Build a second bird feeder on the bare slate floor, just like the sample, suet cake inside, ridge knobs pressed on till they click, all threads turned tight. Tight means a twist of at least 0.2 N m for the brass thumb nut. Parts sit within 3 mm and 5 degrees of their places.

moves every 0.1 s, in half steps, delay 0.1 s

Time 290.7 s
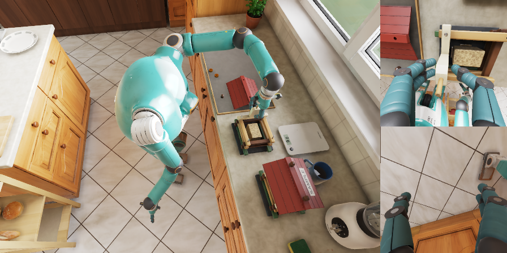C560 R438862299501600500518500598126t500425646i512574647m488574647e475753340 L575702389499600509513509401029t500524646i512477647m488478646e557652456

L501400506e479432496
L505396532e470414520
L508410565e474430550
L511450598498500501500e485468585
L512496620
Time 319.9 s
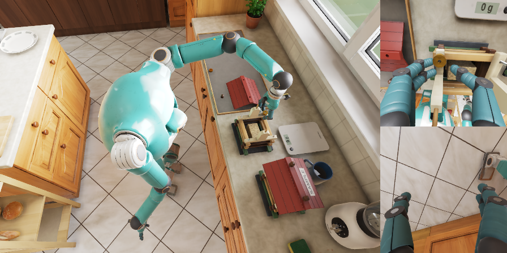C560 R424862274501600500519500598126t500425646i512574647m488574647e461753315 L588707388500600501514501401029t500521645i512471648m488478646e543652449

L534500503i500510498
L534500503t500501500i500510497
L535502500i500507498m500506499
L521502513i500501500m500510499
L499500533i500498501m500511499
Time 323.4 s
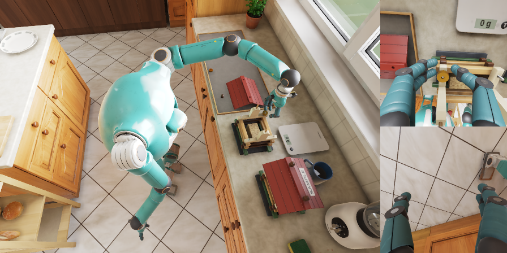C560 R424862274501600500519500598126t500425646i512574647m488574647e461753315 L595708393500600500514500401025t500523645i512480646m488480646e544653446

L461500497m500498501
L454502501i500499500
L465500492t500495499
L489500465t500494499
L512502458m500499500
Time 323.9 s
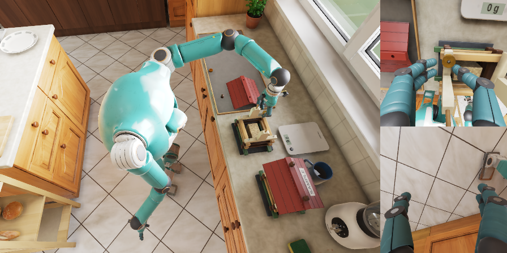C560 R424862274501600500519500598126t500425646i512574647m488574647e461753315 L586708392501600500514500401027t500524646i512479647m488479646e542652454

L527502479t500499500
L533500497t500501500i500506499
L534500503i500510498
L534500503i500510498
L536502502i500508498m500506499
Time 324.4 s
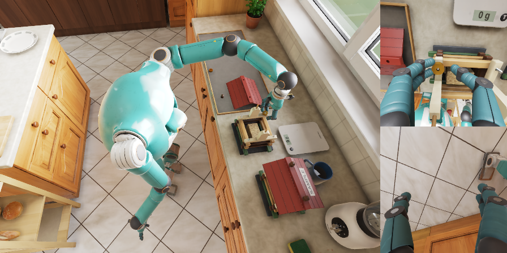C560 R424862274501600500519500598126t500425646i512574647m488574647e461753315 L592707389500600501514501401031t500523645i512477647m488472648e544653445

L512502505i500501500m500510498
L475502512i500498501m500511498
L462500515i500497501m500511498
L477500509m500509498
Lm500502500
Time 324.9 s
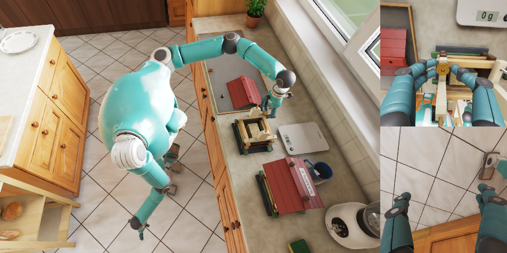C560 R424862274501600500519500598126t500425646i512574647m488574647e461753315 L590708391500600500514500401025t500523645i512479647m488481646e543653448

Lm500497501
hold
L510498508
L525498520
L516498516m500499500
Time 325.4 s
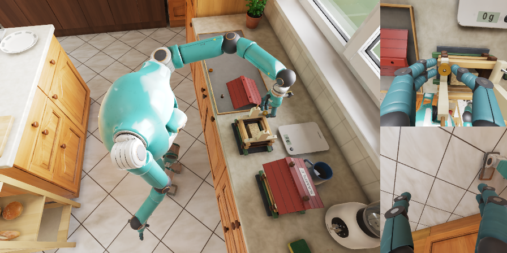C560 R424862274501600500519500598126t500425646i512574647m488574647e461753315 L592708393500600500514500401027t500523645i512479647m488479647e543653449

L488500503
L463498496
L453500502
L465500492t500495499
L490500464t500494499
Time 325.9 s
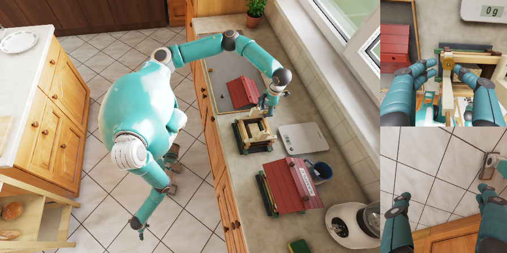C560 R424862274501600500519500598126t500425646i512574647m488574647e461753315 L587708393500600500514500401031t500527646i512479647m488479647e543652453

L511500456
L525500479t500499500
L531502498t500501500i500506499
L534502503i500511498
L536502502i500511497
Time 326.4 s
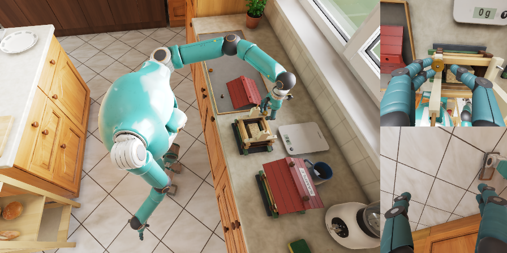C560 R424862274501600500519500598126t500425646i512574647m488574647e461753315 L590707388499600501514501401031t500522645i512473648m488475647e544653446

L538502501i500509498m500506499
L521502513i500501500m500510498
L499500533i500498501m500512498
L480500533i500497501m500510498
L468500512m500502499e492488535
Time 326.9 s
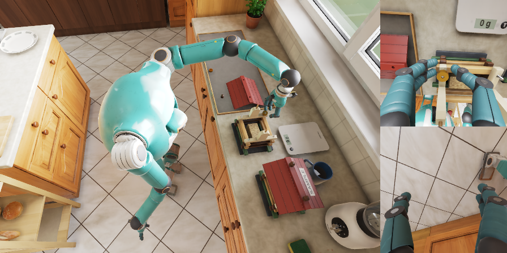C560 R424862274501600500519500598126t500425646i512574647m488574647e461753315 L595708393500600500514500401025t500523645i512480646m488480646e544654446

L461500500m500498500
L454500501i500499500
L465502492t500495499
L490500467t500494499
L512500458
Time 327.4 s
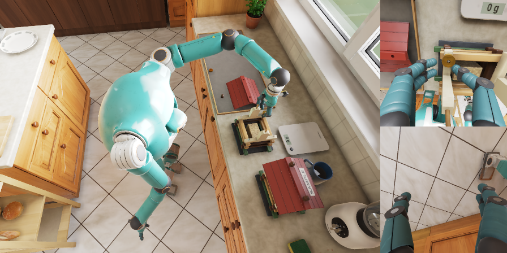C560 R424862274501600500519500598126t500425646i512574647m488574647e461753315 L586708392501600500514500401027t500523646i512479647m488479646e542652453

L526502478t500499500
L533502497t500501500i500506499
L534502503i500510498
L536500502i500511498m500501500
L538502501i500508498
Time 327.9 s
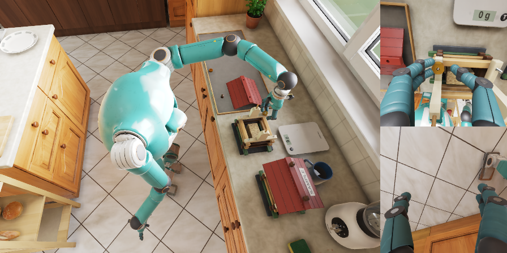C560 R424862274501600500519500598126t500425646i512574647m488574647e461753315 L592708389500600501514501401031t500522645i512477647m488472648e544653445

L523502512i500502500m500510499
L499502533i500498500m500511498
L478500534i500497501m500510498
L466500513m500503499
L462500499m500499500
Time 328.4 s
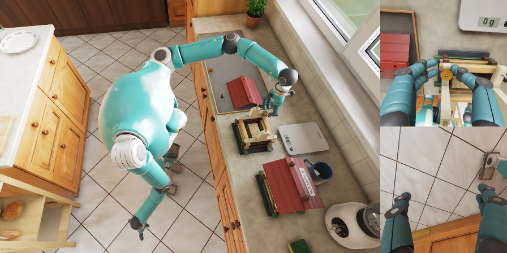C560 R424862274501600500519500598126t500425646i512574647m488574647e461753315 L593708394501600500514500401025t500523646i512479646m488481646e543653449

L454500501m500497501
L464500491t500495499
L489500465t500494499
L512500458t500497499m500499500
L527502479t500499500
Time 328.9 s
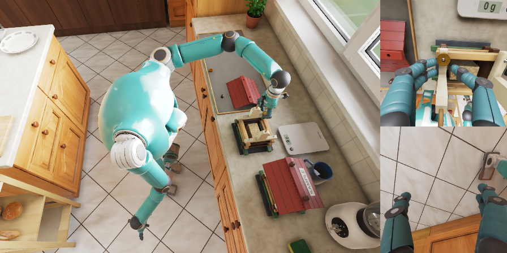C560 R424862275501600500519500598126t500425646i512574647m488574647e461753315 L586708389500600500514500401027t500522645i512476647m488479647e543652451

L533502497t500501500
L534502503i500511498
L536500502i500511497
L538502501i500509497m500507498
L521502513i500501500m500510498
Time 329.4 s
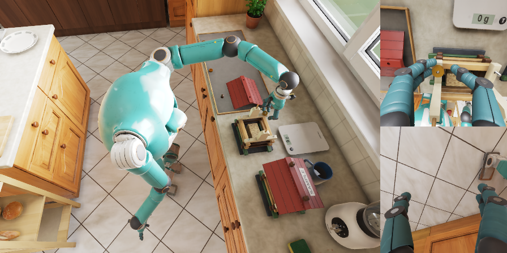C560 R424862274501600500519500598126t500425646i512574647m488574647e461753315 L594708389500600501514501401030t500522645i512480646m488470648e544654444

L499502533i500498501m500512498
L478500534i500497501m500510498
L468500512m500503499
L462500499m500498500
L454500501i500499500
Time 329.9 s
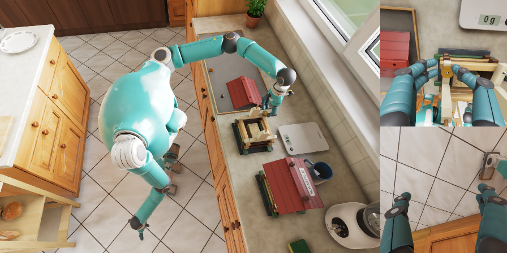C560 R424862274501600500519500598126t500425646i512574647m488574647e461753315 L591708393501600500514500401028t500526646i512479646m488482646e543653450

L465500492t500496499m500497501e495490512
L489500465t500494499e504494472
L512500458e509500456
L527502479t500499500
L533500497t500501500i500506499
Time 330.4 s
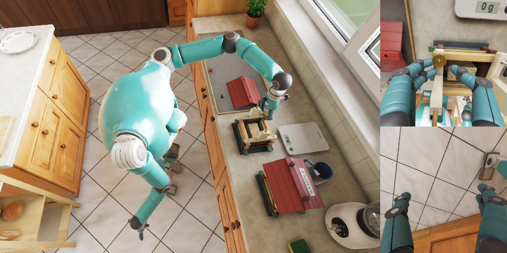C560 R424862274501600500519500598126t500425646i512574647m488574647e461753315 L587708388500600501514501401029t500521645i512471648m488479647e543652449

L534502503i500510498
L536500502i500511498
L537500499m500506499
L512502505i500501500m500510498
L476500514i500498500m500512497
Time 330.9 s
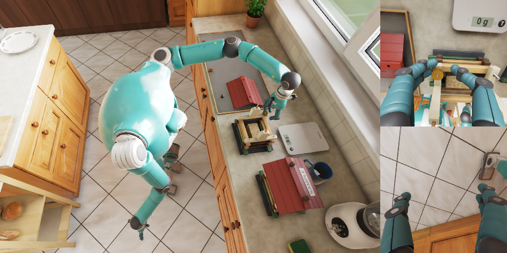C560 R424862274501600500519500598126t500425646i512574647m488574647e461753315 L595708389500600501514501401029t500523645i512481646m488470648e544654443

L465498516m500512497
L479500508i500498501m500510498
Lm500502500
Lm500497501
Lm500496501
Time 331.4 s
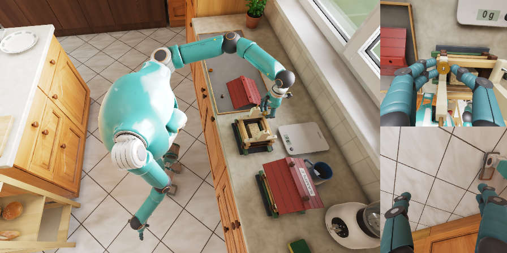C560 R424862274501600500519500598126t500425646i512574647m488574647e461753315 L590708391500600500514500401025t500523645i512478647m488482646e543653449

L510498508
L524498521
L515498517
L488500503
L464500498
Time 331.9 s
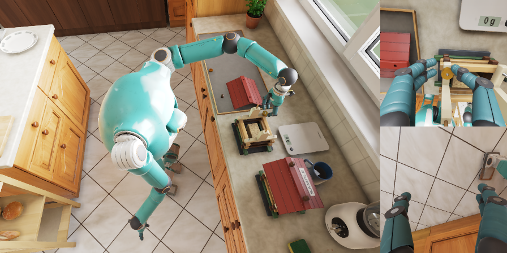C560 R424862274500600500519500598126t500425646i512574647m488574647e461753315 L593708394500600500514500401027t500523645i512478647m488479646e543653449

L451500503
L461500493t500495499
L489500469t500493499
L513502462t500496499
L526502480t500499500
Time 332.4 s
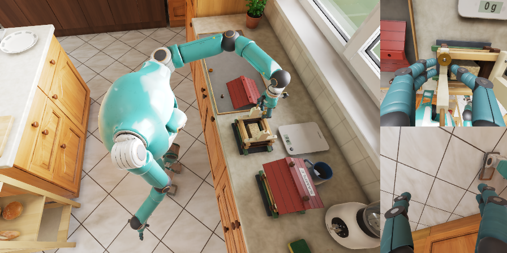C560 R424862274501600500519500598126t500425646i512574647m488574647e461753315 L586708390500600500514500401026t500522645i512478647m488479646e543652452

L531500498t500501500i500504499
L534500506i500508498
L534500506i500508498
L537500504499500498500i500505498
L523502512i500501500m500506499
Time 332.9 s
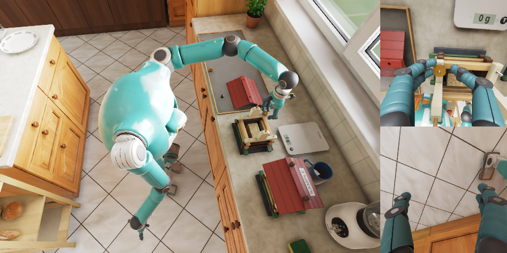C560 R424862274501600500519500598126t500425646i512574647m488574647e461753315 L594708390500600500514501401029t500522645i512479646m488473648e544654445

L498500529i500499500m500508498
L478498529i500498501m500506499
L467498510m500501500
L461502497
L454502501m500498500
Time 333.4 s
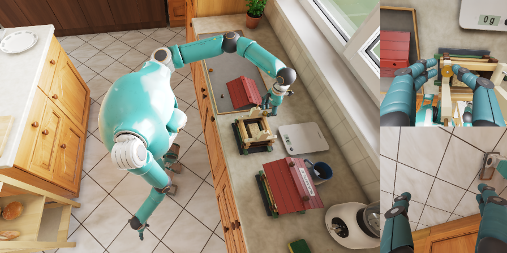C560 R424862274501600500519500598126t500425646i512574647m488574647e461753315 L592708393501600500514500401029t500526646i512479647m488480646e543653451

L474500503t500495499
L513500490t500494499m500499500
L529502483501472502500
L520500491501428502500t500495499e501492478
L504500500500406500500e497486495
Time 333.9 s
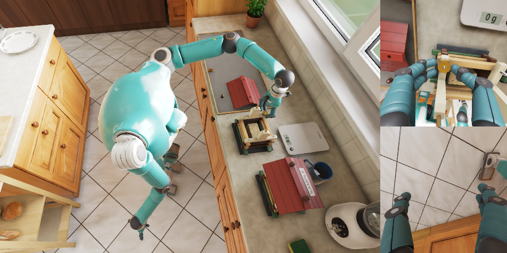C560 R424862274500600500519500598126t500425646i512574647m488574647e461753315 L590708391500600500529500404026t500522645i512478647m488479646e543653450

L498498501500406500500t500501500
L501500502504434502500
L505504501510470508500
L503504501508494509500t500501500
hold
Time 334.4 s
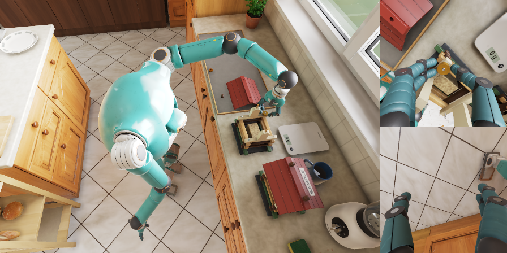C560 R424862274500600500519500598126t500425646i512574647m488574647e461753315 L591708392496600503577506436026t500522645i512478647m488479646e543651446

hold
hold
hold
Lt500495500i500505500m500504500
hold
Lt500495500i500506500m500505500
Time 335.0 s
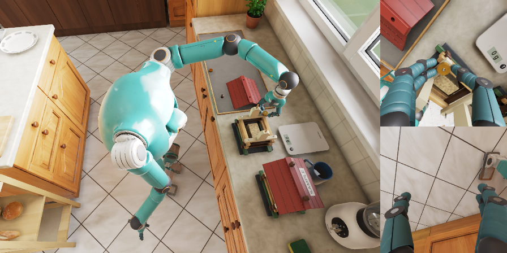C560 R424862274501600500519500598126t500425646i512574647m488574647e461753315 L591708392495600504576506436025t500522645i512479647m488479646e544652445

Lt500501500i500506500m500505500
Li500506500m500505500
L500500500i500506500m500499500
Lt500491497i500505498m500505498
Lt500479492i500513494m500514495
Lt500475489i500517492m500518493
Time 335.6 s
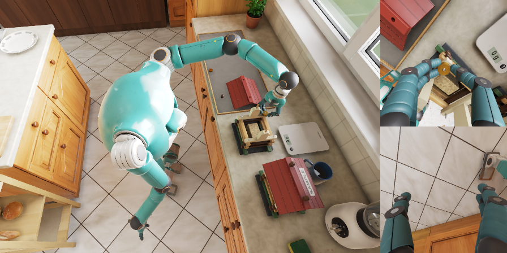C560 R424862274501600500519500598126t500425646i512574647m488574647e461753315 L591708392495600504576506436016t500519645i512487647m488484646e543652445

Lm500518493
L500498500501502502500i500517492m500519492
L499498498501516502500t500476489i500518492m500520492
L499498498500530500500t500478490i500516492m500519492
L497498499499536498500
L498498501500536500500t500477489i500517492m500520491
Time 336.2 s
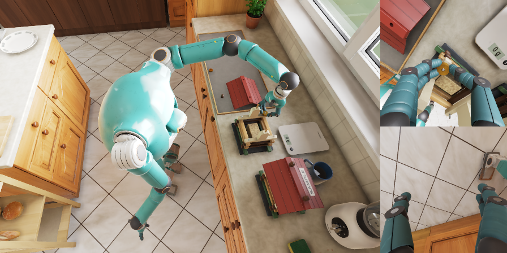C560 R424862274501600500519500598126t500425646i512574647m488574647e461753315 L591708392495600505568507427014t500518645i512488646m488484646e544652444

L500498500500536500500t500474487i500519491m500522490
L499498498500536500500t500471485i500521490m500524489
L498498501500536500500t500470484i500522489m500526488
L498498501500536500500
L498498501500538500500m500525488
